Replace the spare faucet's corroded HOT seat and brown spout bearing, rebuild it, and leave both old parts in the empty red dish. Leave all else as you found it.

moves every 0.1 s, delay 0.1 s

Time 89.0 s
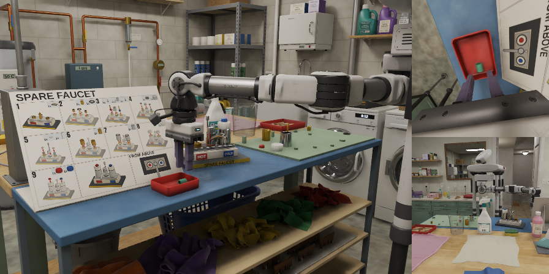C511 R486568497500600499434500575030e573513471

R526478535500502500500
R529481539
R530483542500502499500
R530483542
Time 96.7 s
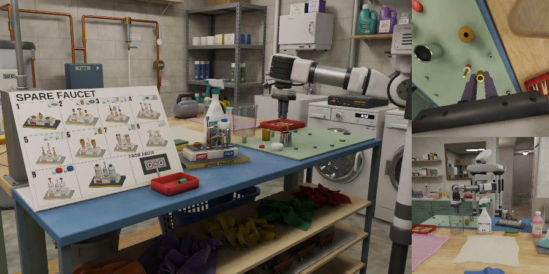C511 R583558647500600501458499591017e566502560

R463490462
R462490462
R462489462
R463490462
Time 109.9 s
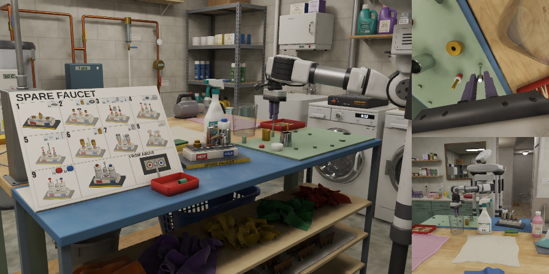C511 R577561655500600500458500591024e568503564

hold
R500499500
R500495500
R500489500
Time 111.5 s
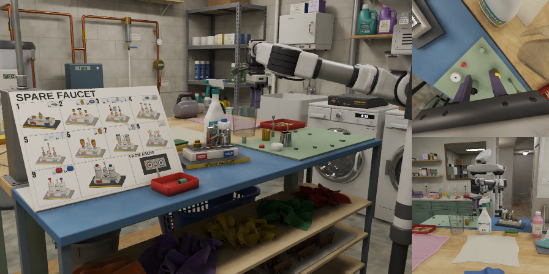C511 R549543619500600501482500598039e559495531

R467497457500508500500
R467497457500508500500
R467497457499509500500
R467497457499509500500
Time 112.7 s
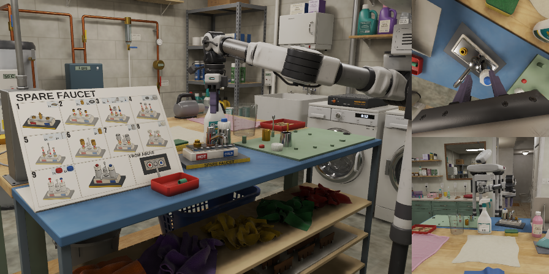C511 R507541564500600500520500598039e563498495

R497537496
R500528500
R500516500
R500506500500500500500
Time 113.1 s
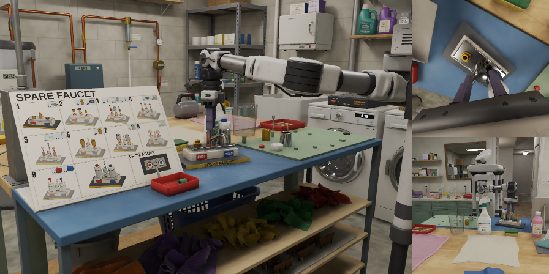C511 R505554562500600500522500598039e563505492

hold
hold
R500500500500500500462
hold
hold
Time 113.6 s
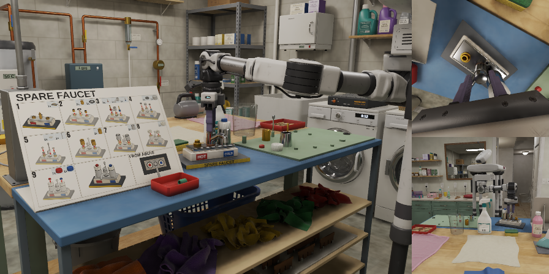C511 R505555562500600500522500598039e563506492

hold
hold
hold
R500500500500497500500
R500500500500482500500
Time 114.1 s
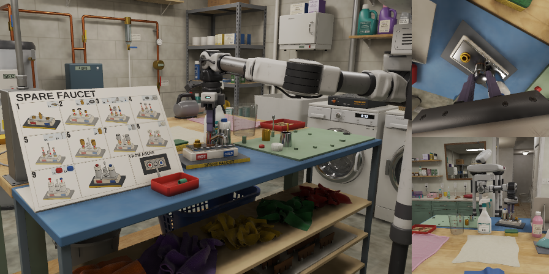C511 R505555562500600500521500598026e563506492

R500500500500465500500
R500500500500453500500e500501500
R500500500500446500500
R500500500500443500500
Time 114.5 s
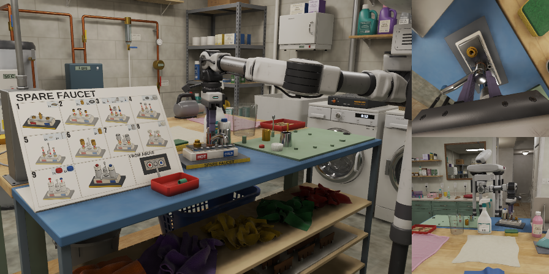C511 R505555562500600500467500594026e563506492

R500500500500443500500
R500500500500444500500
R500500500500444500500
R500500500499443500500
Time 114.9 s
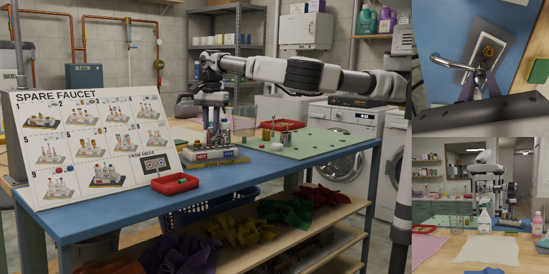C511 R505555562500600500407500537026e563505492

R500500500499443500500
R500500501500444500500
R500500501500444500500e500500500
R500500500500444501500
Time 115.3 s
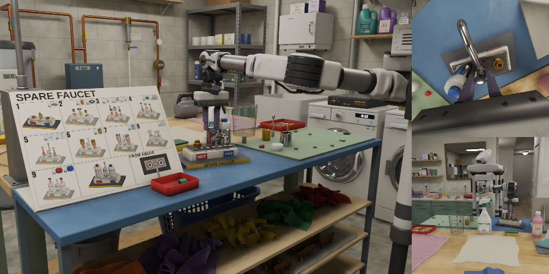C511 R505555562500600500411500455026e563503492

R500500500500444501500
R500500500500443500500
R500500500499443500500
R500500500499444500500
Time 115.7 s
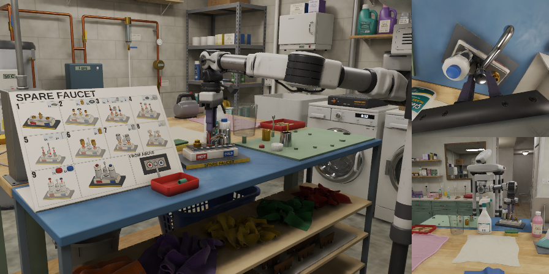C511 R505555562500600500475500403026e563502492

R500500500500444500500
R500500500499443501500
R500500500499443500500
R500500500500444500500
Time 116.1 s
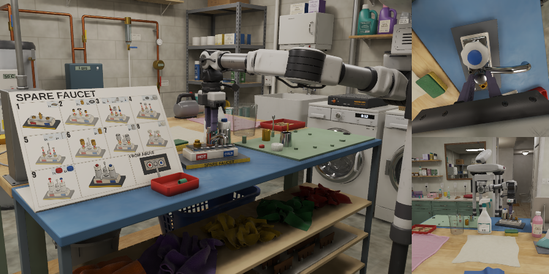C511 R505555562500600500557500418026e564499492

R500500500499446500500e500497502
R500500500499457500500
R500500500500470500500
R500500499500484500500
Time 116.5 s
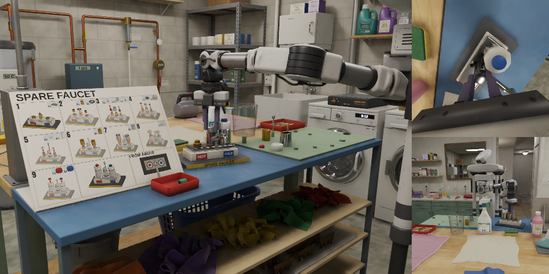C511 R505555562500600500597500474026e564497492

hold
hold
R500500500500500500510
R500500500500500500506
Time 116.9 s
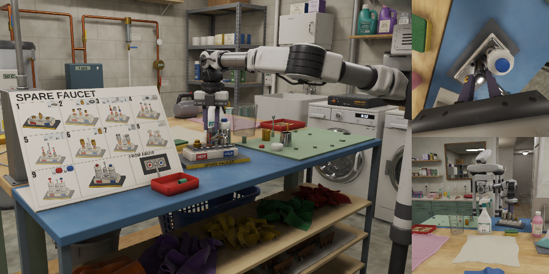C511 R505555562500600500599500483026e564497492

hold
hold
R500500500500503500500
R500499500500517500500
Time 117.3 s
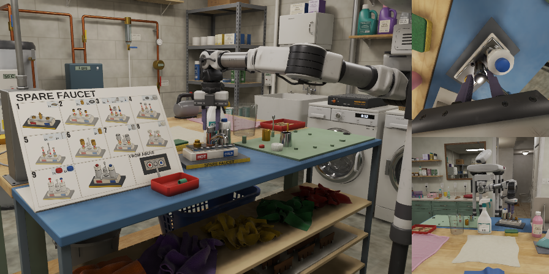C511 R505555562500600500598500483032e564497492

R500497500500534500500
R500494500500546500500
R500492500500552500500
R500490500500554500500
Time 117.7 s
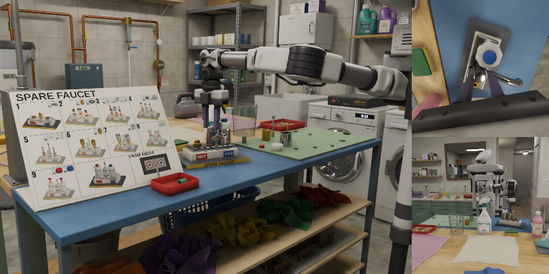C511 R505553562500600500575500434032e564497492

R500490500500555500500
R500490500500555500500
R500491500500555500500
R500494500500555500500
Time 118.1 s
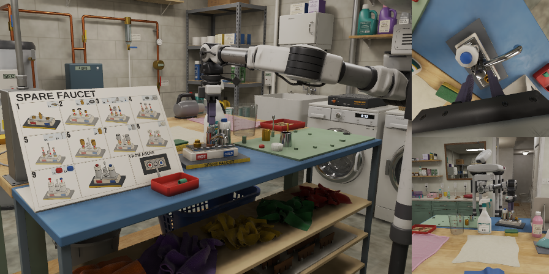C511 R505549562500600500503500400032e564498492

R500497500500555499500
R500499500500556499500
R500500500500556500500
R500500500500555500500
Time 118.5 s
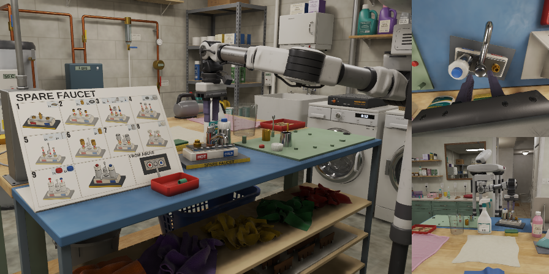C511 R505547562500600500427500431032e564499493

R500500500500555500500
R500500500500555500500
R500500500500555500500
R500501500500555499500
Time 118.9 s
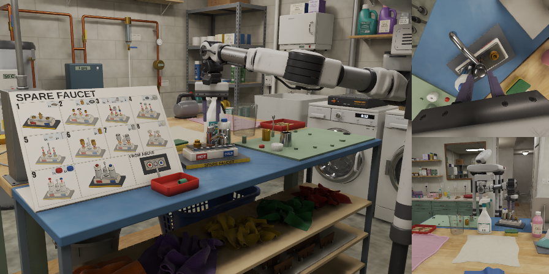C511 R505547562500600500400500507032e563500492

R500504500500555499500
R499507500500555500500
R500509500500555500500
R500511500500555500500
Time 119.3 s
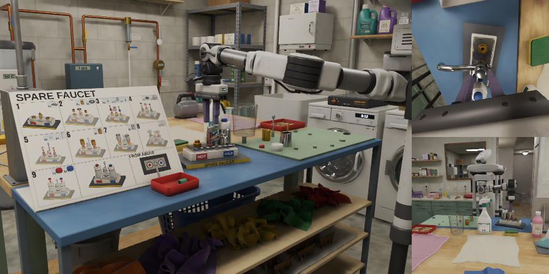C511 R505550562500600500438500579032e563503492

R500511500500555500500
R500509500500555500500
R500508500500553500500
R500505500500543500500
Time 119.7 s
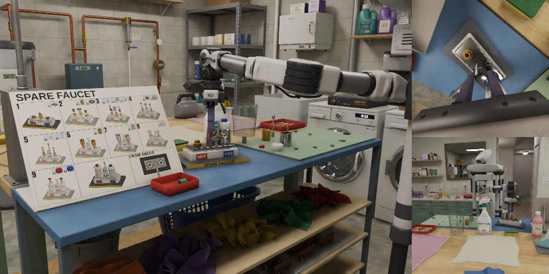C511 R505554562500600500516500599032e563506492

R500502500500530500468
R500500500500515500500
hold
hold
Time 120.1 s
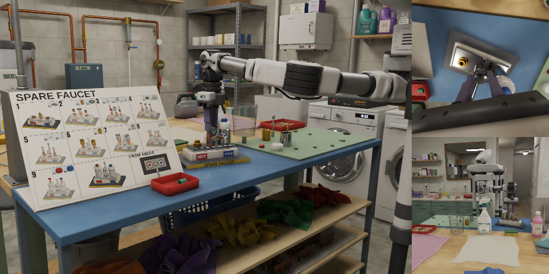C511 R505555562500600500551500586032e563507492

hold
hold
R500500500500497500500
R500500500500483500500e499503501
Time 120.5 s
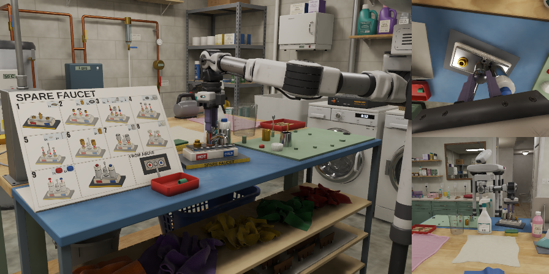C511 R505555562500600500550500586026e563507492

R500500500500467500500
R500500500500454500500
R500500500500448500500
R500500500500445500500
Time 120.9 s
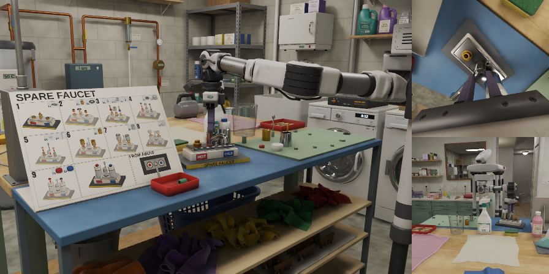C511 R505555562500600500499500600026e563507492

R500500500500445500500
R500500500500445500500
R500500500500445500500
R500500500500445500500
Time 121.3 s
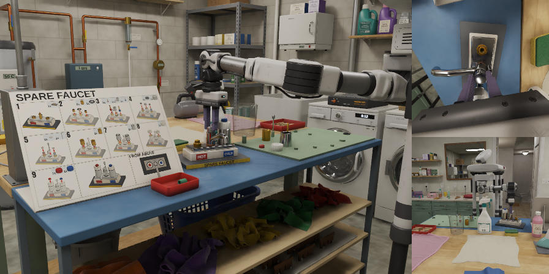C511 R505555562500600500425500567026e563506492

R500500500500445500500
R500500500500444500500e500501500
R500500500500444500500
R500500500499445500500
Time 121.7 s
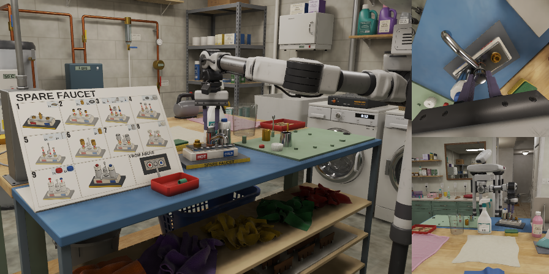C511 R505555562500600500401500489026e563505492

R500500500499445500500
R500500500500445500500
R500500500500445501500
R500500500500445501500
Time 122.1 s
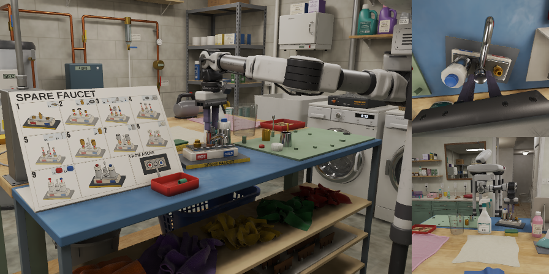C511 R505555562500600500441500419026e563504492

R500500500500445500500
R500500500499445500500e500499501
R500500500499444500500
R500500500500444500500
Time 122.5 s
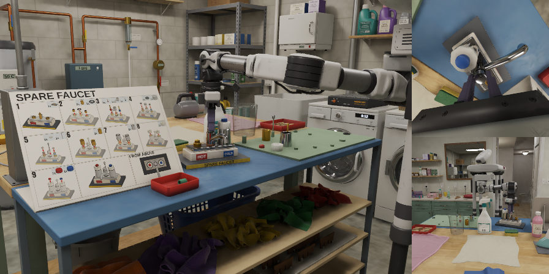C511 R505555562500600500520500402026e563503492

R500500500499445500500
R500500500499445500500
R500500500499447500500
R500500500499458500500
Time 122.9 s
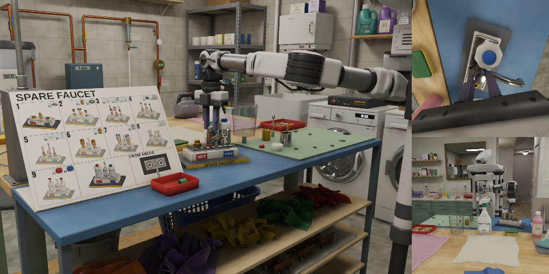C511 R505555562500600500586500448026e563501492

R500500500500471500500
R500500500500484500500
hold
hold
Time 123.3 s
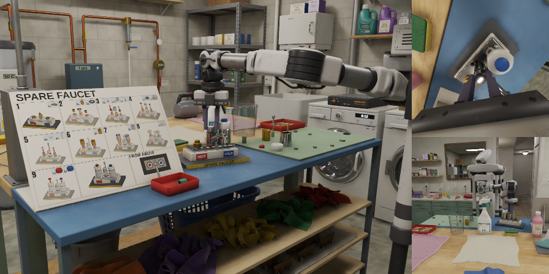C511 R505555562500600500599500483026e564499492

R500500500500500500510
R500500500500500500506
hold
hold
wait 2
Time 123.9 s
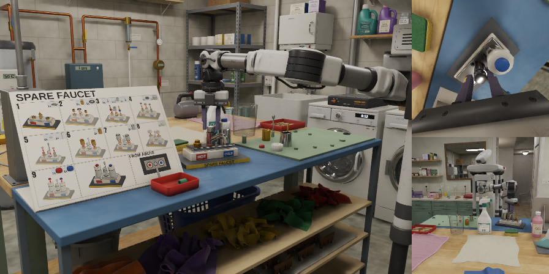C511 R505555562500600500599500483032e564499492

R500500500500503500500
R500499500500517500500
R500498500500534500500
R500495500500546500500
